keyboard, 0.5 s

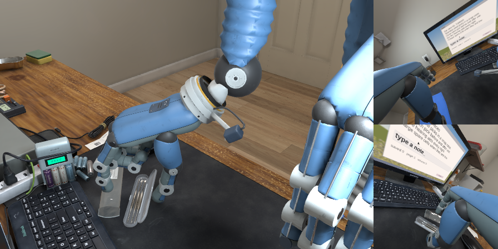R -113 479 558, -21 98 1, -98 -21 6, 51, tips 27 21 198, 27 127 200, 10 70 120, -18 65 106. L 183 290 326, 0 100 0, 71 0 70, 154, tips 26 17 196, 37 -167 199, 7 -168 200, -22 -169 194. Camera 525, 0 51 86, 100 1 0

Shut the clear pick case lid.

R> a27 r6 w2
